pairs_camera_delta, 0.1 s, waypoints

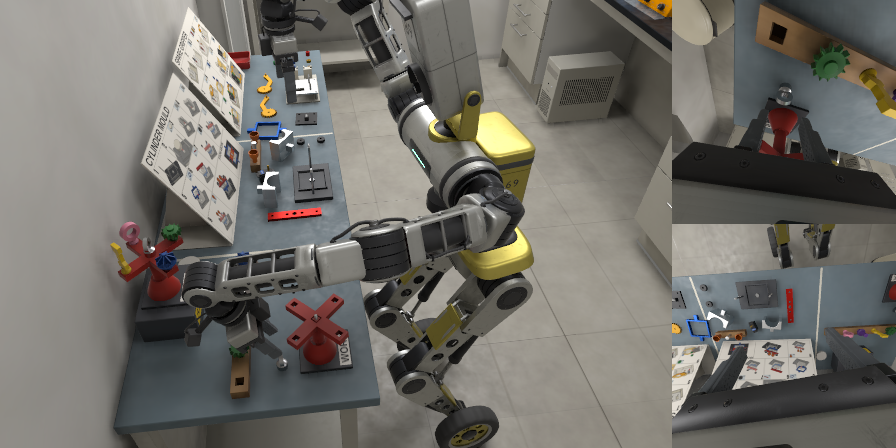R -110 -307 1168, 4 74 67, 26 64 -72, 110. L -120 220 1001, 46 58 67, -24 -65 72, 43. Base. Camera 915, -4 -74 -67

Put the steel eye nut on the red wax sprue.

R: position x=+0 y=+0 z=+0 | L: position x=+9 y=+18 z=+15 | base forward=+0 left=+0 turn_left=+0.0
